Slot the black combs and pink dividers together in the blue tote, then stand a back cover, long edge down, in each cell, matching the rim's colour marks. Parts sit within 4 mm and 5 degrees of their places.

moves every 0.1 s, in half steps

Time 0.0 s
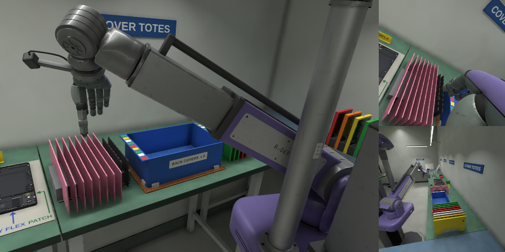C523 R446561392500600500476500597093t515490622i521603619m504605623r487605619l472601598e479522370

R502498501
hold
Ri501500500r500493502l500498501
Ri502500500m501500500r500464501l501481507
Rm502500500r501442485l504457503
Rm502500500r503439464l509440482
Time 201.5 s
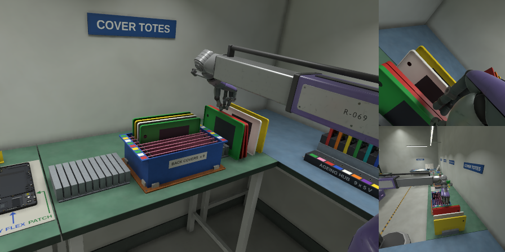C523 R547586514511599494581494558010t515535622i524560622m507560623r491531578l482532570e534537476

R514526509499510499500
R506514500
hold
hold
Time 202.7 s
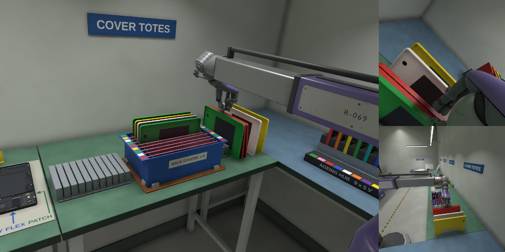C523 R549587515512599494584493554010t515535622i524560622m507560623r491531578l482532570e535539478

R511470509513500482500
R515484513519500471500
R518502513520500466500
R514518509517500475500
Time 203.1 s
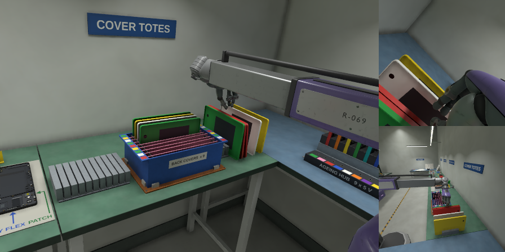C523 R552585518531595505580471552010t515535622i524560622m507560623r491531578l482532570e530542477

R508522503510500487500
R506516500
hold
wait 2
R501500499
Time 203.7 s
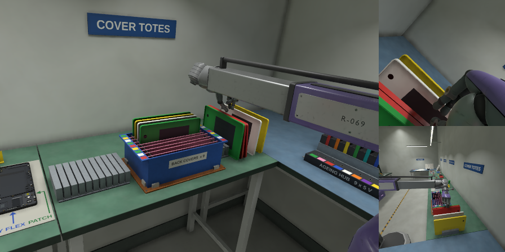C523 R553587518534594508579467551010t515535622i524560622m507560623r491531578l482532570e529548476

R501502499
R501504499
R501506499
R501508499
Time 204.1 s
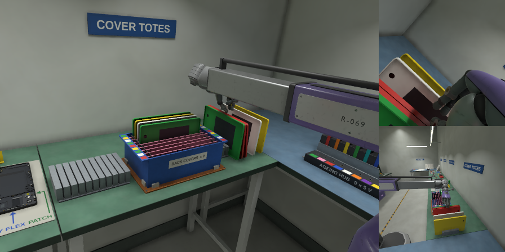C523 R553589518534594508579467551010t515535622i524560622m507560623r491531578l482532570e529549476

R501506499
R501504499
R503496500
R503496500
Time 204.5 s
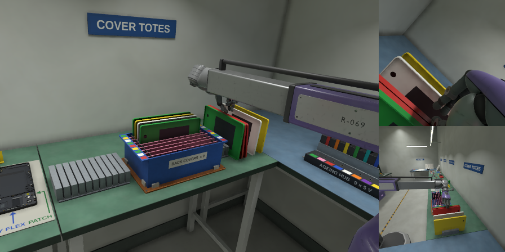C523 R552589518534594508579467551009t515536621i524560622m507560623r491531578l482532570e529549476

Rt500498501
hold
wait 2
R507498502
R513498504
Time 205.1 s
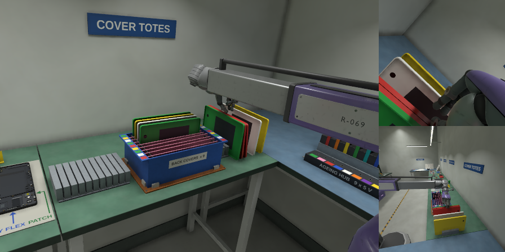C523 R553589518534594508579467551009t515536622i524560622m507560623r491531578l482532570e529549476

R515498507
R517498509
R517498509
R517498509
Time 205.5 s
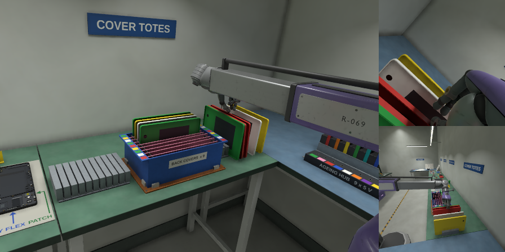C523 R556589520534594508579467551009t515536622i524560622m507560623r491531578l482532570e532549478

R515498507
R515500507t501497501
R515500507
R515500507
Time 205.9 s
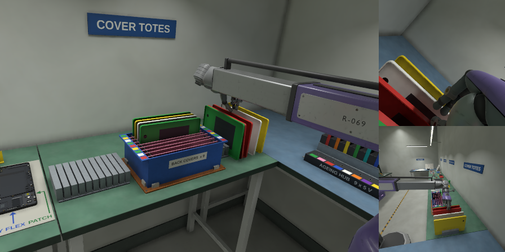C523 R558589522534594508579467551009t515536622i524560622m507560623r491531578l482532570e534549479

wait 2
R503500500t501497501
Rt501496501
hold
R503494500
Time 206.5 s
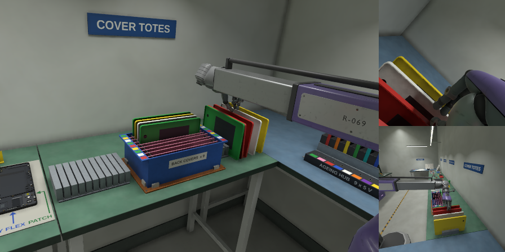C523 R559588523534594508579467551010t515535622i524560622m507560623r491531578l482532570e535548480

R503482500
R507472502
R515468507500500497500t499501500
R518482507t499502499
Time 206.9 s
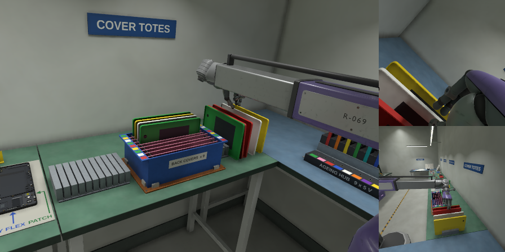C523 R561584524535593508579466551012t515533623i524560622m507560623r491531578l482532570e536545480

R511506506t499503499
R504516501
R503510500t500501500
hold
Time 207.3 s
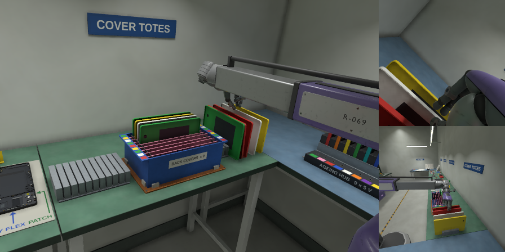C523 R562586524535593508579466551010t515535622i524560622m507560623r491531578l482532570e537547481

hold
hold
hold
R501502499
R501504499
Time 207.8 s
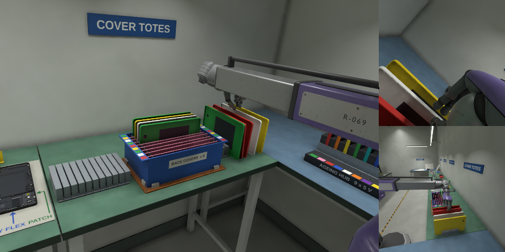C523 R562587524535593508579466551010t515535622i524560622m507560623r491531578l482532570e537547481

R501506499
R501506499
R501506499
R501506499
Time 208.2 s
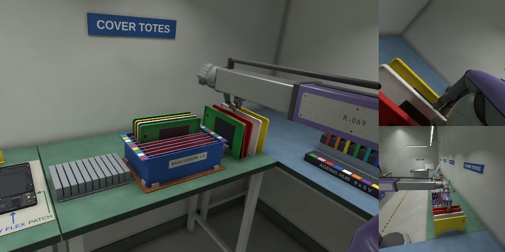C523 R562588524535593508579466551010t515535622i524560622m507560623r491531578l482532570e537548481

hold
hold
hold
R507500502
R513500504
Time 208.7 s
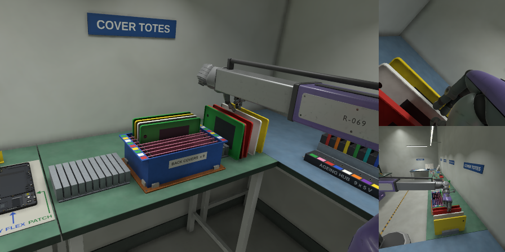C523 R562589524535593508579466551010t515535622i524560622m507560623r491531578l482532570e537549481

R515498507
R515498507
R514498506
R514498506
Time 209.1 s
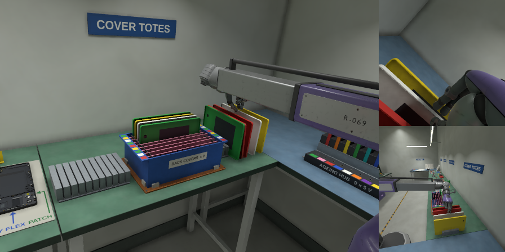C523 R565589526535593508579466551010t515535622i524560622m507560623r491531578l482532570e539549483

hold
hold
hold
R501482499
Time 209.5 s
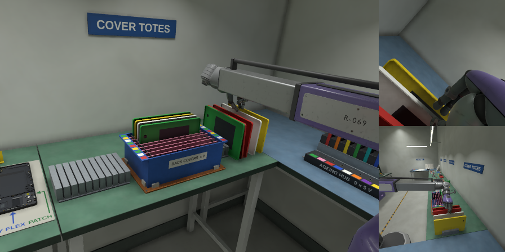C523 R566589527535593508579466551010t515535622i524560622m507560623r491531578l482532570e540549483

R497466497
R482456484496500510500
R462462473487500521500
R447488460480500531500
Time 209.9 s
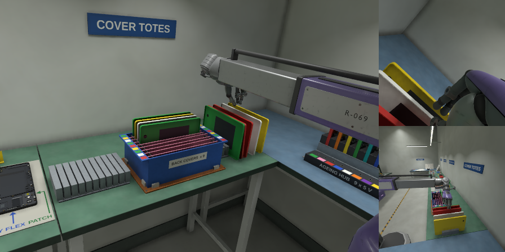C523 R560581523526596503582476553010t515535622i524560622m507560623r491531578l482532570e539540482

R441518457478500532500
R457536467484500524500
R480534483
R496522493497500506500
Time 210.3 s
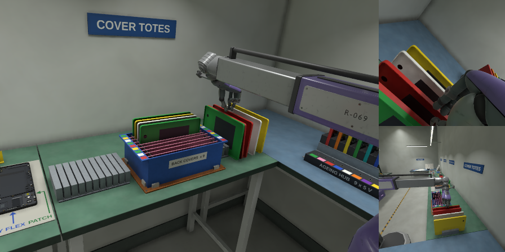C523 R552588517513599494584492554010t515535622i524560622m507560623r491531578l482532570e537539480

R500508497
hold
hold
R503484500
R501472499501500499500
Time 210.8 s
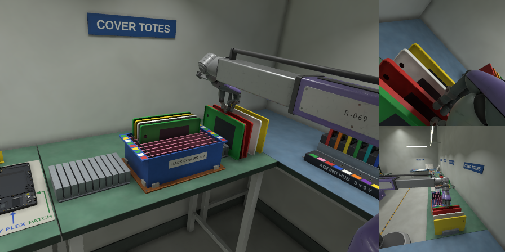C523 R552588517512599493584493554010t515535622i524560622m507560623r491531578l482532570e537539480

R500468497507500487500
R494476494514500478500
R493490493522500468500
R493504493523500466500
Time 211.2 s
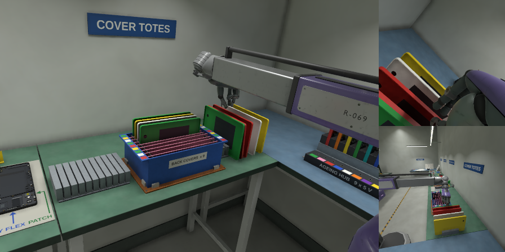C523 R551583517525597502582478553010t515535622i524560622m507560623r491531578l482532570e532540477

R494516494516500476500
R500522497
R504516499
R504506499
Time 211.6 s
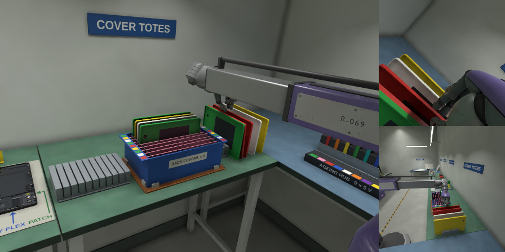C523 R551587516535593508579466551010t515535622i524560622m507560623r491531578l482532570e528548474

hold
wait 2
R501500499
R501502499
R501506499
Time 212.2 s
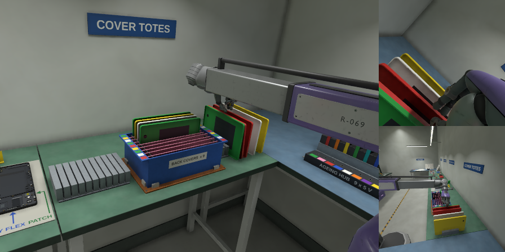C523 R551588516535593508579466551010t515535622i524560622m507560623r491531578l482532570e528548474

R503506500
R503506500
R501506499
R501506499t500499500
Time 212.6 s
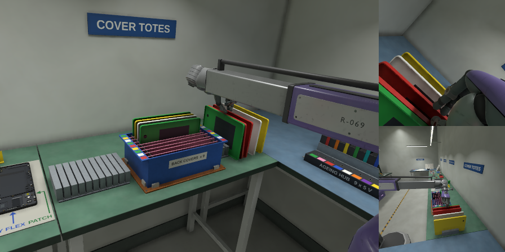C523 R551589516535593508579466551008t515538621i524560622m507560623r491531578l482532570e528549474

R503496500t500497501
Rt500495501
Rt500495502
Rt500498501
hold
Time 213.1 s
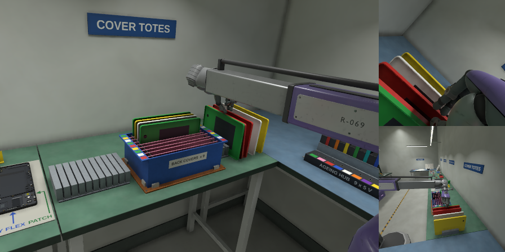C523 R551589516535593508579466551010t515535622i524560622m507560623r491531578l482532570e528549474

R501500499
R503500500
R507500502
R513500504
R514500506t501498500
R515500507
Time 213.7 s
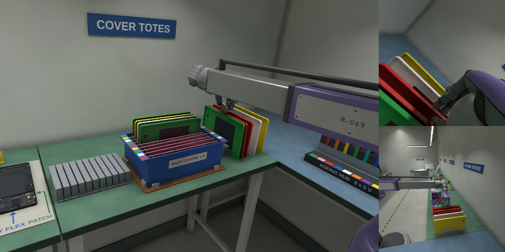C523 R553589517535593508579466551009t515536622i524560622m507560623r491531578l482532570e529549475

R514500506t500496501
R511498506
hold
hold
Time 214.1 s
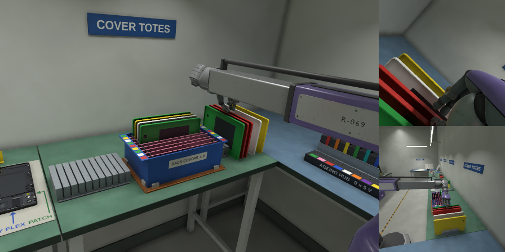C523 R554588519535593508579466551010t515535622i524560622m507560623r491531578l482532570e530549476

R504500499t501496501
hold
R503498500
R501486499
R501472499
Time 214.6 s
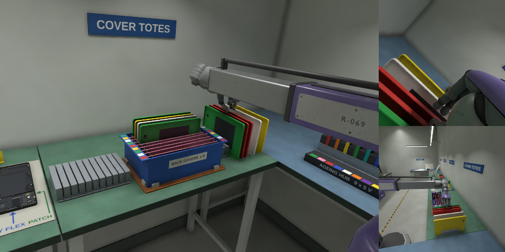C523 R554587519535593508579466551013t515532622i524560622m507560623r491531578l482532570e530548476

R500460497494500508500t500500501
R497458497487500518500t500502499
R494482494481500529500t500503499
R493514493478500535500
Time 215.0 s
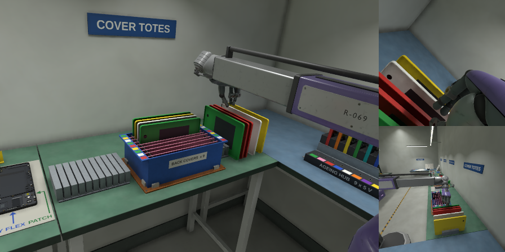C523 R553582518522598499583482553011t516534622i524560622m507560623r491531578l482532570e533538478

R494534494481500527500
R500536497
R501524499
R501510499501500501500
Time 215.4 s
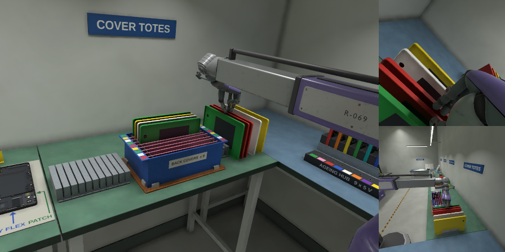C523 R552589517513599493584493554011t516535622i524560622m507560623r491531578l482532570e537540480

hold
hold
hold
R506502497
R509508497
